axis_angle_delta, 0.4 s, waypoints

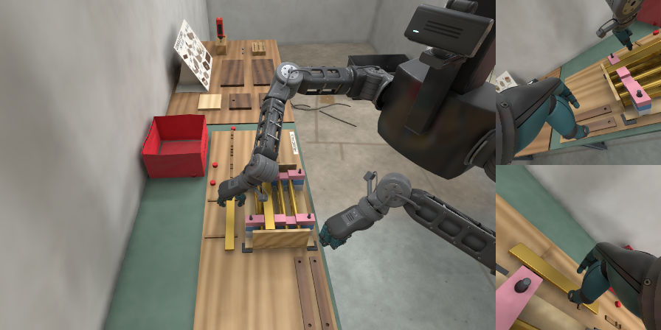R 664 -211 869, -10 -16 -98, 87 -50 -1, 25, tips 15 19 124, 15 75 126, 6 44 74, -10 40 65. L 515 115 967, 0 0 -100, -97 26 0, 26, tips 15 -18 124, 15 -76 125, 6 -43 74, -10 -40 66. Base. Camera 937 372 1698, -36 -61 -70, -86 52 -1

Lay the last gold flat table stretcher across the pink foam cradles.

right position: 0.9 -0.3 -2.2; rotation: -0.07 -0.78 -0.62 0.6; thumb: 0.0 0.0 0.0; index: 0.0 0.1 0.0; middle: 0.0 0.0 0.0; ring: 0.0 0.0 0.0
left position: 0.0 0.0 0.0; thumb: -0.1 0.0 0.0; index: 0.0 0.0 0.0; middle: 0.0 0.0 0.0; ring: 0.0 0.0 -0.1
base: 0.0 0.0 0.0
